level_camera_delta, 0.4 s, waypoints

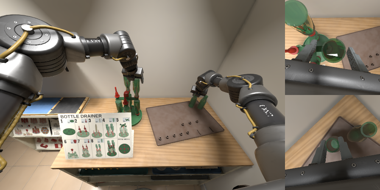R 476 565 663, 24 87 43, 87 0 -49, 29. L -42 340 547, 12 87 48, 97 0 -24, 76. Base. Head -9 40. Camera 711, 0 65 76, 100 0 0

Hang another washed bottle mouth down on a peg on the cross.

R471411474486500522471 L506432493508502481500 B500500500
